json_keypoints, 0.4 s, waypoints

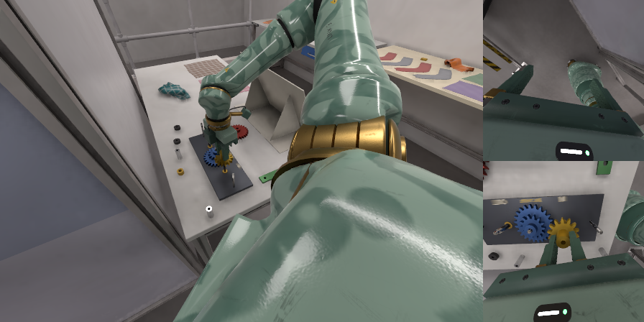R 347 -405 959, -1 0 -100, -92 40 0, 23. L 410 389 1099, 0 -1 -100, 0 -100 1, 110. Base. Head -62 48. Camera 99 -70 1383, 31 -59 -74, -88 -47 0
{"right": {"points": [348.1, -404.4, 1079.1, 367.3, -413.2, 959.0, 327.7, -396.1, 959.2]}, "left": {"points": [409.2, 389.4, 1218.7, 409.6, 323.8, 1099.0, 409.4, 453.8, 1098.4]}, "base": [0.0, 0.0, 0.000], "head": [-1.083, 0.838]}

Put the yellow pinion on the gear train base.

{"right": {"points": [350.0, -401.9, 1076.5, 363.3, -408.2, 956.5, 335.5, -396.1, 956.6]}, "left": {"points": [409.1, 389.5, 1218.6, 409.5, 323.9, 1099.0, 409.4, 453.9, 1098.3]}}
